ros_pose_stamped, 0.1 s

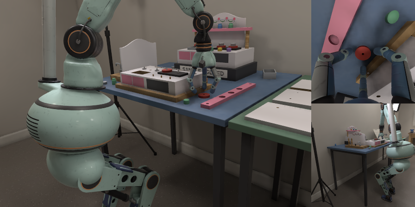R 279 -312 794, 0 0 -100, -3 100 0, 59, tips 0 -37 146, 32 19 147, -32 19 146. Base. Camera -485 -850 1060, 64 69 -32, 72 -70 -7
pose: {position: {x: 0.2795, y: -0.3123, z: 0.7937}, orientation: {x: -0.014, y: 1.000, z: -0.001, w: 0.001}}
gripper: {position: 0.0586}
thumb: {thumb_x: 0.0000, thumb_y: -0.0371, thumb_z: 0.1464}
index: {index_x: 0.0325, index_y: 0.0189, index_z: 0.1465}
middle: {middle_x: -0.0322, middle_y: 0.0187, middle_z: 0.1465}
base: {forward: 0.0000, left: 0.0000, turn_left: 0.000}

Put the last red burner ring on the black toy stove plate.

pose: {position: {x: 0.2795, y: -0.3123, z: 0.7885}, orientation: {x: -0.014, y: 1.000, z: -0.002, w: 0.002}}
gripper: {position: 0.0583}
thumb: {thumb_x: 0.0000, thumb_y: -0.0369, thumb_z: 0.1466}
index: {index_x: 0.0323, index_y: 0.0187, index_z: 0.1465}
middle: {middle_x: -0.0326, middle_y: 0.0192, middle_z: 0.1465}
